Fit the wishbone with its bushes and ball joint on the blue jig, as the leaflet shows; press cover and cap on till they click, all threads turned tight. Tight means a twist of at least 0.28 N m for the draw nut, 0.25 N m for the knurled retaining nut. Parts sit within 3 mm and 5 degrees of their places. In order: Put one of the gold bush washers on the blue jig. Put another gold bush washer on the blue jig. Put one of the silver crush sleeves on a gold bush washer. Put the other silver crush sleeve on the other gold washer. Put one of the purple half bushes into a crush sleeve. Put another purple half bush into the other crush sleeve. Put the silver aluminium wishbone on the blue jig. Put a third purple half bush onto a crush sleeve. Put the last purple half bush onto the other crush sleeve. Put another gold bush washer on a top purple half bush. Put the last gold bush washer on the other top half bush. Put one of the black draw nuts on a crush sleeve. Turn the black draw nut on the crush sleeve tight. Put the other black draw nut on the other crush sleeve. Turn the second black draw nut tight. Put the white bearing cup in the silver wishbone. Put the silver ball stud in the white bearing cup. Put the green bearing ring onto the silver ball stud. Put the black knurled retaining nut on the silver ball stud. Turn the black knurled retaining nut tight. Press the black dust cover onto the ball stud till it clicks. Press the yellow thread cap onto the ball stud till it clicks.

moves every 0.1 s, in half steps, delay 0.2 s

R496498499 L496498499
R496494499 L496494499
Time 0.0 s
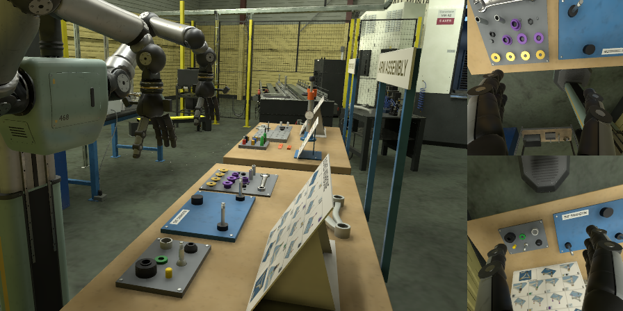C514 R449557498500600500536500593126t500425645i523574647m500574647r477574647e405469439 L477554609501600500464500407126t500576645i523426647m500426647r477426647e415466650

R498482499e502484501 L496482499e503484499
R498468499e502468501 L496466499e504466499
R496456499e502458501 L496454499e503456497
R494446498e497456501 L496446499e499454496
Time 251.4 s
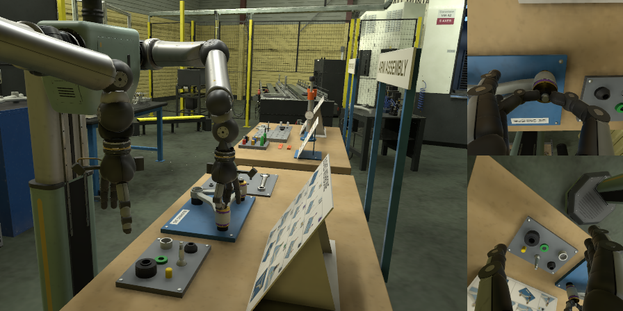C514 R439587451500600501454499589126t500425645i523582643m500574647r477582643e379488420 L497605507499600498470498405013t500516629i523422645m500485631r477420645e486494573

Ri500509493r500509493
hold
hold
Lt500480486m500532473
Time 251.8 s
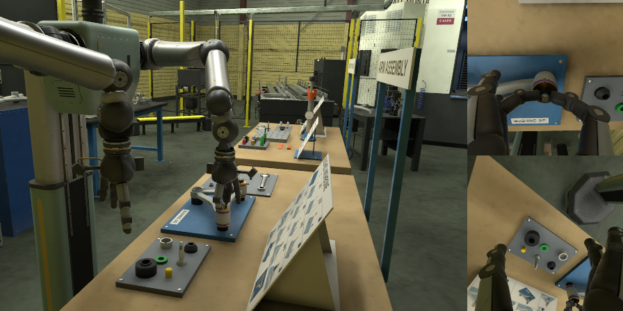C514 R439587451500600501454499589126t500424645i523601631m500574647r477601631e379488420 L497605507499600498470498405013t500516629i523422645m500485631r477420645e486494573

R500500506t500502500m500499500 L499494504500504500500t500493496m500514493
R511510521t500505500m500495500e529508502 L498476506t500501500m500501500
R524522539t500508500m500492500 L498456512500502500500m500499500
R538536559t500510500m500490500e584508509 L498452533500488500500
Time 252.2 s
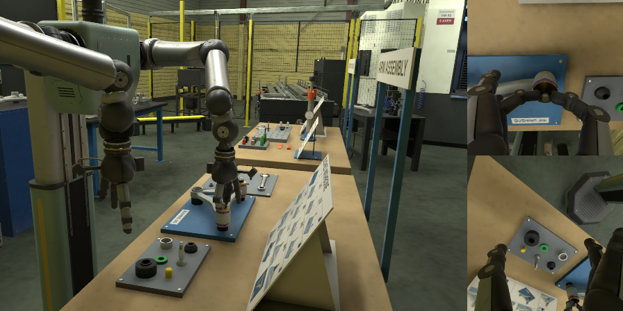C514 R440589452500600501454499589126t500427645i523603629m500572647r477603629e382488420 L497603507499600498469498405013t500517629i523422645m500486632r477420645e486493573

R551546572t500510500m500490500e606520519 L498462559500470500500t500503500i500490495m500496500r500491495
R554552579t500509500m500490500e611522528 L497478584500456500500t500506500i500486492m500493499r500485490
R556552580t500507499m500489499 L497488603500448500500t500506500i500486492r500484489
R552550574t500506499m500489499 L496490609500444500500i500488492r500488492
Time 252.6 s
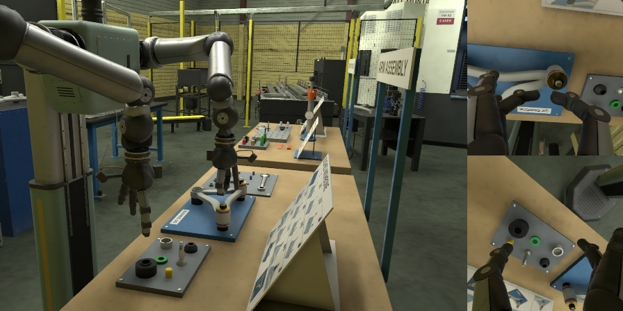C514 R451599466499600500454499589103t500438646i523603629m500559647r477603629e403491424 L497595519500600498488498401018t500519629i523414642m500483631r477413641e492487586

R541548562499498497500t500506500m500489500 L494492611499444502500i500490492m500498500r500491493
R524540539t500507500m500490500 L492492610499444502500i500494495r500494495
R508532518t500508500m500489500 L494490611502444501500
R500520506t500509500m500489500 L495490609502444501500i500495495
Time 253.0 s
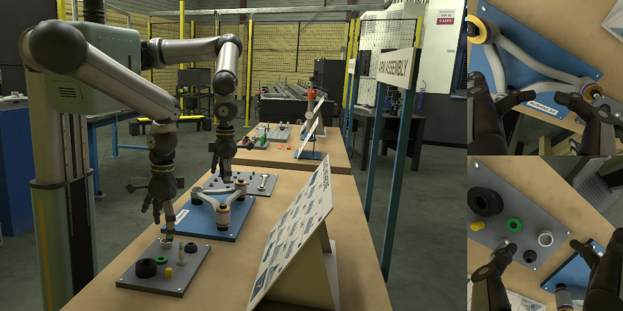C514 R460609479500600500454500589083t500445645i523603629m500546647r477603629e421497431 L497594543500600497530497405026t500523628i523403634m500479630r477400631e498488610

R499510502t500509499m500488500 L496492609502444501500i500496496
Rt500509500m500495500 L496492609502444501500
Rt500509500m500495500 L496492609502444501500
Rt500509500m500497500 L496492609500444500500e472498600
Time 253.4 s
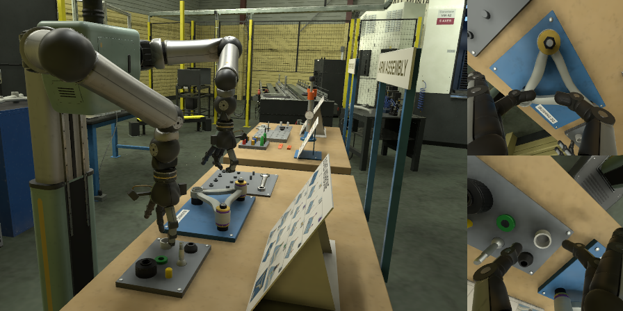C514 R461612479500600500454500589062t500454645i523603629m500534646r477603629e422499432 L497592566501600498567498426027t500523629i523403634m500479630r477398629e497488634

Rt500510500 L497492607499444502500
R497498501t500504500m500493499 L496490605501444503500i500496497
Rt500519496i500497502m500470490r500497502 L495492609502444501500
Rt500502500i500499500m500501500r500499500 L495492607502444501500
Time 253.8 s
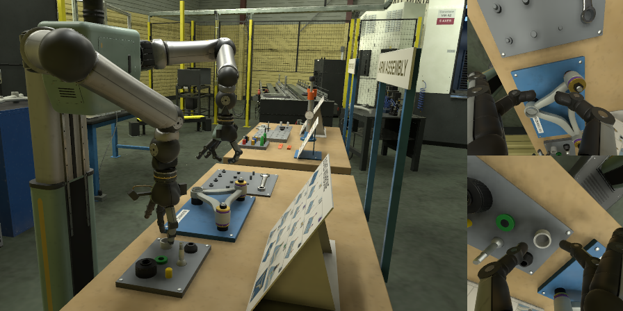C514 R461612480500600500453500589049t500464645i523603629m500530646r477603629e422499432 L497590590500600499592499461027t500523629i523403634m500479630r477398629e489488657

Rt500503500i500501499m500503501r500501499 L497492607502444501500i500496496
Rt500496501m500516504 L497490607502444501500e432504582
L497492607502444501500i500496497
Rm500505501 L497492601502446501500i500498498
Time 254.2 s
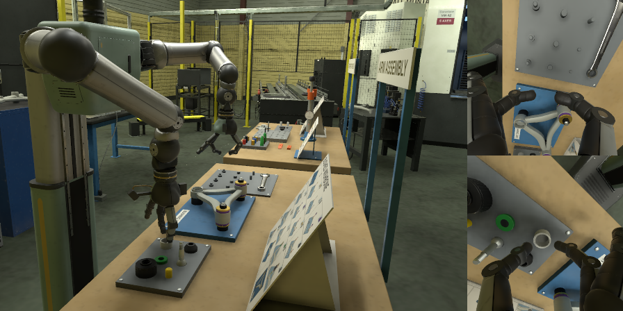C514 R461612480500600500453500589039t500469645i523603629m500525646r477603629e422499432 L497589614500600499600500503027t500523629i523401632m500479630r477398629e474490679

L497492597502448501500i500496497
L498492576501460498500i500498498
L497494554503472499500i500499499
L498498529502484501500
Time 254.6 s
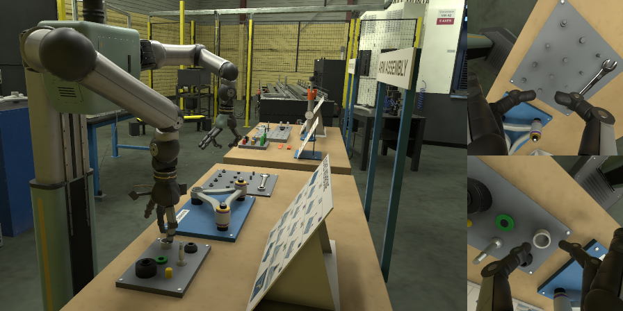C514 R461612480500600500453500589045t500468645i523603629m500530647r477603629e422499432 L498587635500600499592500539027t500523629i523397629m500479630r477398629e458494692

Li500498498
hold
hold
hold
